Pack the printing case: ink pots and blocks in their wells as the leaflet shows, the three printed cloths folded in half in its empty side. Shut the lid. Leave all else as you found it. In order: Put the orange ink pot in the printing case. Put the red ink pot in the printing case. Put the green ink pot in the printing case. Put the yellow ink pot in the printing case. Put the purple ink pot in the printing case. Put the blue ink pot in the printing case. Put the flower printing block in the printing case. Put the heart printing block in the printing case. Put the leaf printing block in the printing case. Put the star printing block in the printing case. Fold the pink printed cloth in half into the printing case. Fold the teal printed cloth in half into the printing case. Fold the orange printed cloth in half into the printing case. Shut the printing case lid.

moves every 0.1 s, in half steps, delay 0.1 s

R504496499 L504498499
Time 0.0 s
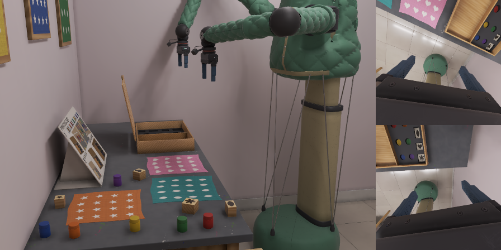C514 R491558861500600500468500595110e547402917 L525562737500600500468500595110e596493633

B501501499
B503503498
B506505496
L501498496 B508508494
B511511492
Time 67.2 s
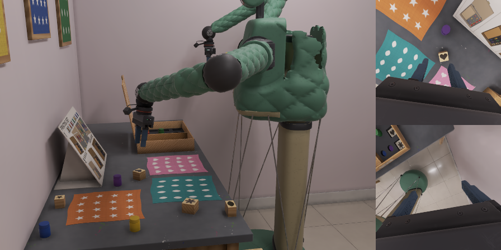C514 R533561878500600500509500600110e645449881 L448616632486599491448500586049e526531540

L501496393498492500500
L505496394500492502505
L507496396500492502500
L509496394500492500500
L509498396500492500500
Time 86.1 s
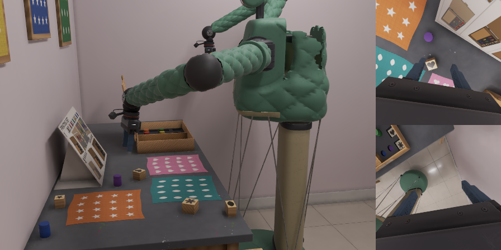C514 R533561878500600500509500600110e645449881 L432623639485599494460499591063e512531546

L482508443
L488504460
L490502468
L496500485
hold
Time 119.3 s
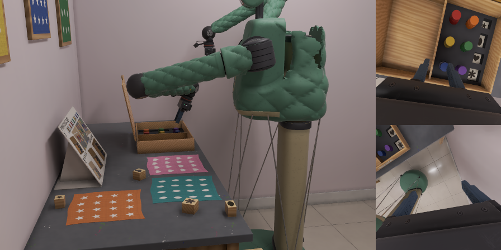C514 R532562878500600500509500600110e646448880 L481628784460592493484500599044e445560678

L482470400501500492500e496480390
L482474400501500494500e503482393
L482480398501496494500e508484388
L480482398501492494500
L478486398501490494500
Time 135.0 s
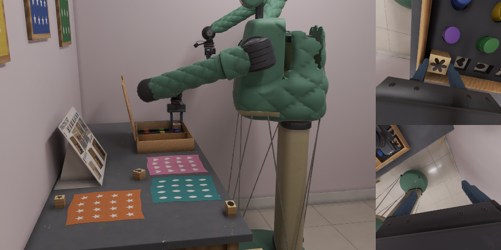C514 R532562878500600500509500600110e646448880 L480644828500600499401500485046e454570706

hold
hold
L500496498
L500496500
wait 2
L502498500
L502500498
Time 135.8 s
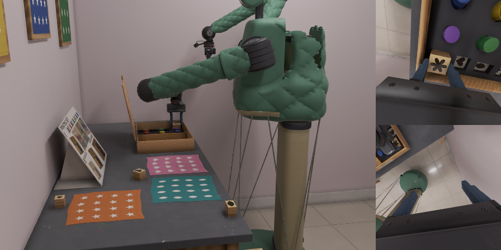C514 R532562878500600500509500600110e646448880 L480644828500600500401500485046e454569706

L502502498
L500502498
L500500498
L502500498
L502502498
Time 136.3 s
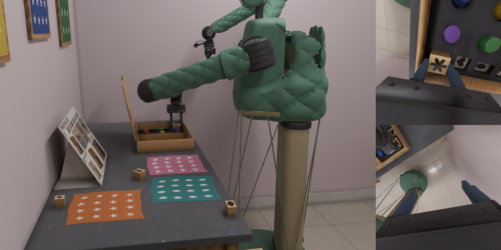C514 R532562878500600500509500600110e646448880 L480645828500600500401500485046e454570706

L502502498
L503500496
L501500496
L500500498
hold
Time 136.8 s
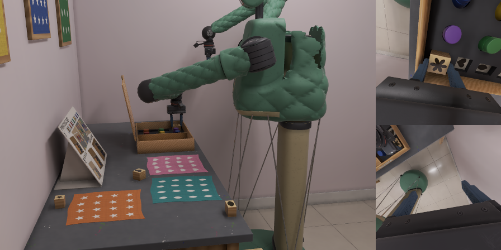C514 R532562878500600500509500600110e646448880 L480646828500600500401500485046e454571706

L502498498
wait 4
L502496498
L502496500
hold
hold
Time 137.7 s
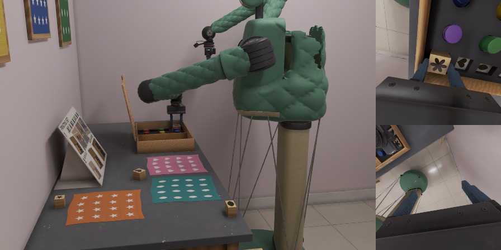C514 R532562878500600500509500600110e646448880 L480646829500600500401500485046e454571707

L502498498500500500510
L502498498500500500505
hold
hold
hold
L503488496
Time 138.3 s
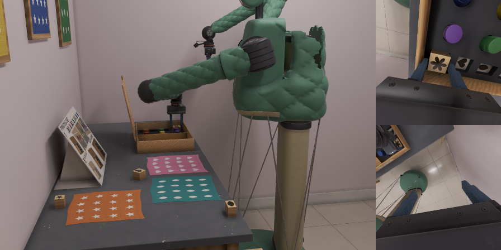C514 R532562878500600500509500600110e646448880 L480647829500600499401500485051e454571707

L503472496
L500456498
L502440498
L502432498
L500428498
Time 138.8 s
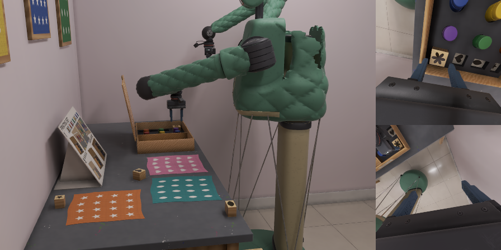C514 R532562878500600500509500600110e646448880 L480636829500600500401500485051e453567706

L502448498
L502474498
hold
hold
L500496484
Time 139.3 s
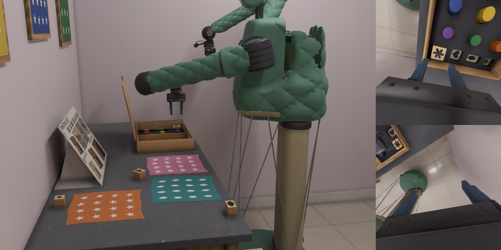C514 R532562878500600500509500600110e646448880 L480628829500600499401500485051e451561706

L499492465
L496488447
L494484432
L492482416
L492480404
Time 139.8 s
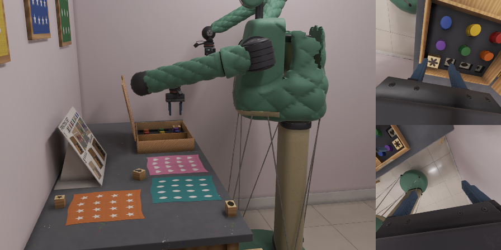C514 R532562878500600500509500600110e646448880 L479625816499600500401499485051e448560696

L491480398
L489482395
L487484393
L487486395
L487488397500492500500
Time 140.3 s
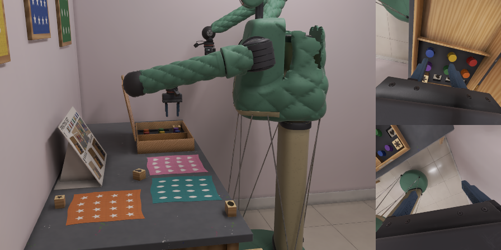C514 R533562878500600500509500600110e646448880 L475621788499600500401499485051e444556669

L483490392500484500503
L483492394500482500500
L483494394498482498500
L483496396498482498500
L481498396500480500503
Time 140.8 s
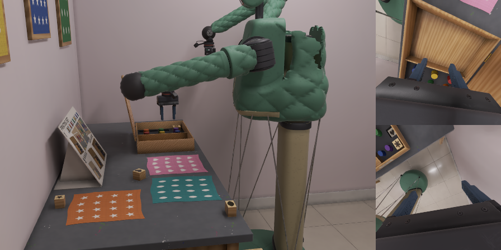C514 R533562878500600500509500600110e646449880 L470619759500600500404500471054e446555638

L479498396500480500500
L481498396498482500500
L483498396498482500500e538486402
L481500396500482500503e545484399
L481498396500482500500
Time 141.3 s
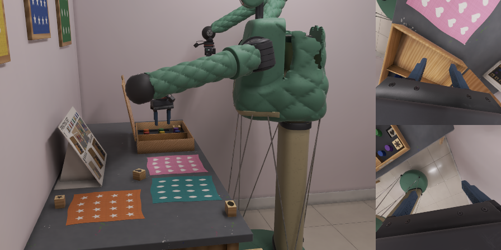C514 R532562878500600500509500600110e646449880 L465619730500600500411500454060e456553608

L480498398500480500500
L481498396500480500500
L479500394498480500503
L481500396498482500500e564482418
L480502398500482500500e568480421
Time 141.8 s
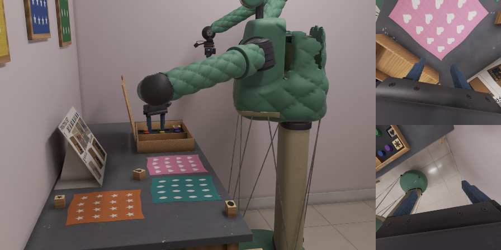C514 R533562878500600500509500600110e646449880 L459620702500600500422500438063e473550580

L478506398500480500500e572484423
L479508396500480500504e575488428
L480508398500484500500e572484438
L479512396500486500500
L477516396500488500500
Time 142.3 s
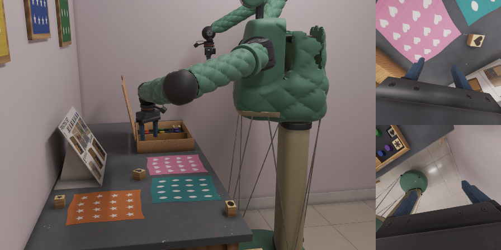C514 R533562878500600500509500600110e646449880 L453622674500600501433501426067e494545559

L476518398498488502500
L481518410498490502500
L483518423500492500503
L485516435500492500500
L489510448500494500500e524492487
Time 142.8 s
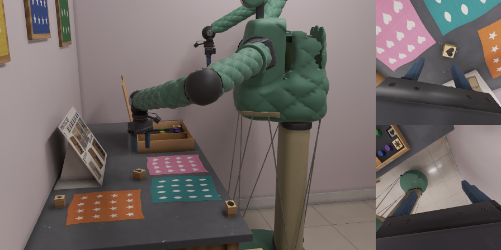C514 R533561878500600500509500600110e645449881 L447628649500600500441500419067e512542547

L493508463500496500500e516488490
L494504473e509494495
L498502486500498502500e504502499
hold
L502496500
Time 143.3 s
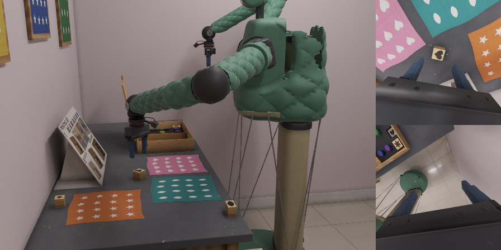C514 R532562878500600500509500600110e645449881 L445630642500600500443500418070e518541544

hold
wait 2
L502498500
L502498502
hold
hold
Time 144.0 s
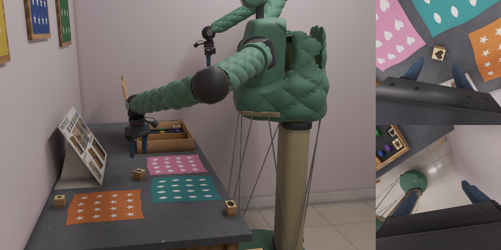C514 R532561878500600500509500600110e645449881 L445630642500600500443500418070e518541544

L502498500
hold
L502504500
L502512498
L502524498498500500497
L500536500
L500544500500502500500
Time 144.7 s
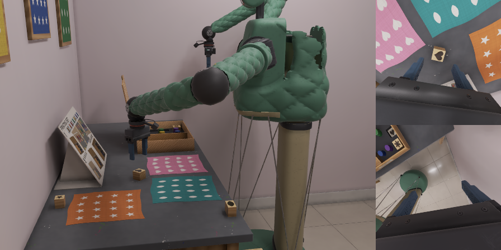C514 R533561878500600500509500600110e645449881 L445633642500600500444500417067e517542545

L502546498500502500497
L502542498500500500496
L504538499
L502530498
L502526500
